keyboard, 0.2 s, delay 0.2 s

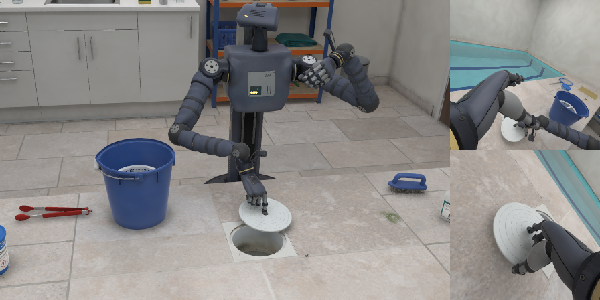R 157 1097 1682, -3 100 5, 59 6 -81, 58, tips 15 -2 125, 15 98 125, 6 45 63, -10 42 56, -22 41 51. L 310 609 1797, -84 53 -14, -1 23 97, 96, tips 15 12 123, 21 -106 124, 4 -106 125, -13 -107 122, -28 -104 102. Camera 1140, 2 45 89, 100 -3 0

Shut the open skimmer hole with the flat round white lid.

R> a11 f1 s31 x15 thumb 0 1 0 index 0 2 0 ring -1 2 0
